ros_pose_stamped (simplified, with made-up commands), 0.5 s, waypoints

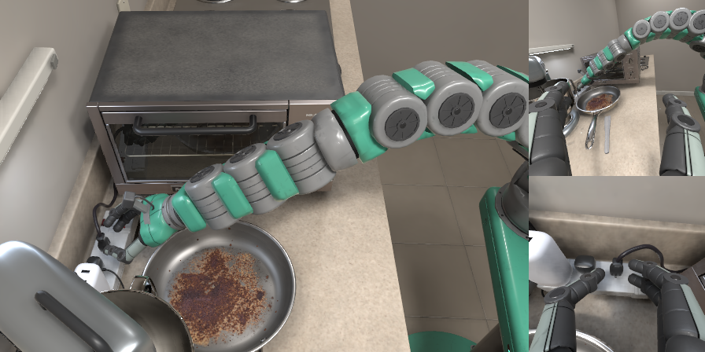R 904 82 983, 82 9 -56, 19 -97 12, 32, tips 0 -26 145, 12 24 146, -12 24 147. L 401 384 1163, 46 -88 -7, -87 -44 -22, 126, tips 0 75 145, 12 -74 147, -12 -74 147. Camera 565 481 1684, 10 -64 -76, -99 -17 1
right_pose: {position: {x: 0.9042, y: 0.0818, z: 0.9826}, orientation: {x: 0.876, y: 0.112, z: 0.468, w: 0.008}}
right_gripper: {position: 0.0321}
right_thumb: {thumb_x: 0.0000, thumb_y: -0.0255, thumb_z: 0.1455}
right_index: {index_x: 0.0115, index_y: 0.0239, index_z: 0.1464}
right_middle: {middle_x: -0.0115, middle_y: 0.0235, middle_z: 0.1468}
left_pose: {position: {x: 0.4006, y: 0.3835, z: 1.1630}, orientation: {x: 0.581, y: -0.445, z: 0.619, w: 0.286}}
left_gripper: {position: 0.1261}
left_thumb: {thumb_x: 0.0000, thumb_y: 0.0752, thumb_z: 0.1454}
left_index: {index_x: 0.0115, index_y: -0.0741, index_z: 0.1465}
left_middle: {middle_x: -0.0115, middle_y: -0.0741, middle_z: 0.1465}

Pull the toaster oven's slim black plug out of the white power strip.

right_pose: {position: {x: 0.9252, y: 0.0829, z: 0.9643}, orientation: {x: 0.875, y: 0.112, z: 0.471, w: 0.006}}
right_gripper: {position: 0.0326}
right_thumb: {thumb_x: 0.0000, thumb_y: -0.0255, thumb_z: 0.1456}
right_index: {index_x: 0.0115, index_y: 0.0236, index_z: 0.1469}
right_middle: {middle_x: -0.0115, middle_y: 0.0239, middle_z: 0.1469}
